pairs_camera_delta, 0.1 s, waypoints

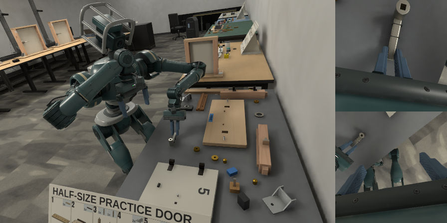R -130 -15 830, 14 87 48, -66 44 -60, 110. L 39 113 1050, 2 99 17, -95 -3 32, 15. Base. Camera 1378, -14 -87 -48

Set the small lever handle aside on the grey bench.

R: position x=+0 y=+0 z=+0 | L: position x=+1 y=+6 z=+3 rotation rx=-0.1 ry=+0.0 rz=+0.0 grip=-15 | base forward=+0 left=+0 turn_left=+0.0
